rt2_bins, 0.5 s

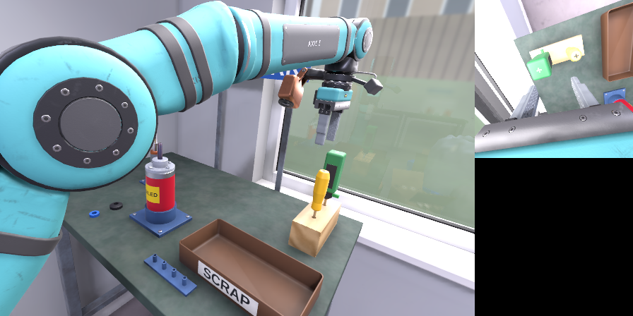R 911 219 1041, 0 1 -100, -94 -34 0, 64. Camera 415 -178 1168, 49 81 -32, 87 -49 9

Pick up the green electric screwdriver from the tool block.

0 138 123 128 128 127 134 107
